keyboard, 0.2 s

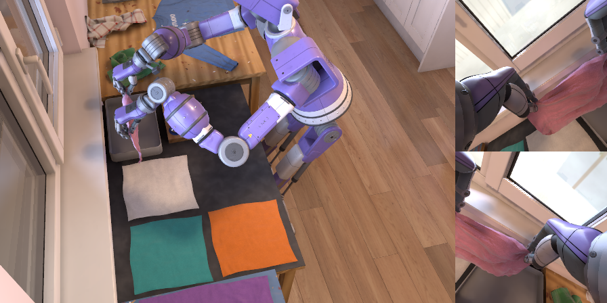R -376 1146 1191, -16 99 -3, -97 -16 -18, 0, tips 15 33 124, 21 48 125, 4 48 126, -13 47 122. L -343 1148 1013, -16 99 -3, 97 16 18, 0, tips 14 -33 124, 21 -47 125, 4 -48 126, -13 -47 121. Base. Camera 1392, 0 78 63, 100 1 0

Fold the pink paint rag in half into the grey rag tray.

R> a8 w20 j1 L> a8 w19
